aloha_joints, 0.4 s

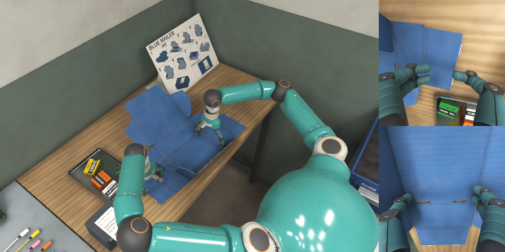R joints 118 55 -71 94 97 -95 62, 539 -105 18, 0 0 -100, 100 6 0, 117, tips 0 -67 146, 12 67 146, -12 67 146. L joints 141 82 -107 101 119 -72 -43, 526 236 35, 0 -20 -98, -11 97 -20, 36, tips 0 27 130, 12 -26 130, -12 -26 131. Torso joints 342. Base. Camera -53 616 1053, 49 -49 -72, -71 -70 0
[2.453, 1.426, -1.875, 1.765, 2.078, -1.260, -0.748, 0.29, 0.000, 0.027, 0.130, 0.012, -0.026, 0.130, -0.012, -0.026, 0.131, 2.059, 0.968, -1.234, 1.639, 1.696, -1.657, 1.086, 0.93, 0.000, -0.067, 0.146, 0.012, 0.067, 0.146, -0.012, 0.067, 0.146, 0.342, 0.000, 0.000, 0.000]

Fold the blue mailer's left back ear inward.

[2.521, 1.335, -1.921, 1.748, 2.026, -1.309, -0.298, 0.11, 0.000, 0.019, 0.129, 0.012, -0.014, 0.131, -0.012, -0.016, 0.131, 2.066, 0.977, -1.226, 1.663, 1.696, -1.662, 1.103, 0.69, 0.000, -0.057, 0.147, 0.012, 0.058, 0.148, -0.012, 0.057, 0.148, 0.342, 0.000, 0.000, 0.000]
